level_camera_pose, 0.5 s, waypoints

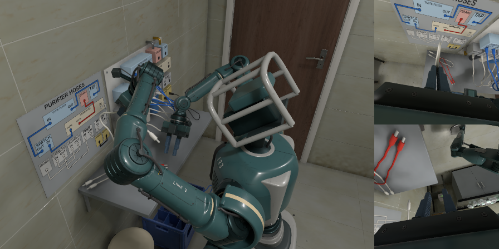R -62 748 910, -22 81 -55, 92 -2 -40, 28. L -216 493 810, -55 79 29, 46 -1 89, 5. Base. Camera 1763, 1 56 83, 100 -1 0
R484687477478581445592498460028 L446623453445579529546499589005 B500500500

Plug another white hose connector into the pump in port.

R474694468449569450569498427028 L446623453445579529546499589000
